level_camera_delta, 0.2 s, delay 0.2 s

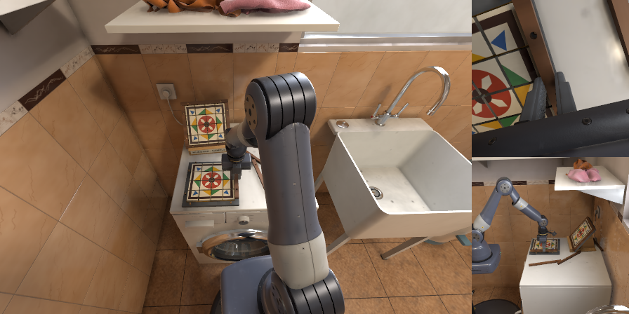R 2 662 480, 0 100 0, 100 0 3, 15. Base. Camera 711, 0 75 66, 100 0 0

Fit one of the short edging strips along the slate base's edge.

R501510500500499500494 B500500500
